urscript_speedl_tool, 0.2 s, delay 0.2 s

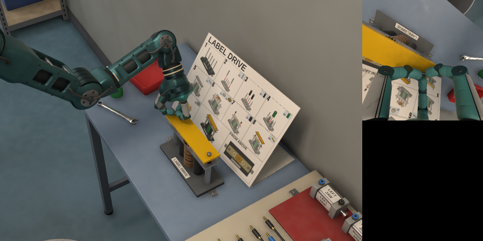R -8 1109 1046, 1 100 0, -53 1 85, 9, tips 0 -10 132, 12 7 137, -11 7 137. Base. Camera 1263, 0 74 68, 100 -1 0

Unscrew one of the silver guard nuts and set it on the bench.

speedl(in_tool([0.000, 0.001, 0.002, -0.04, 0.00, -2.25]), a=5)
rq_move(238)
set_thumb([0.000, -0.008, 0.008])
set_index([-0.007, 0.000, 0.000])
set_middle([0.000, 0.000, 0.000])
set_base([0.000, 0.000, 0.00])
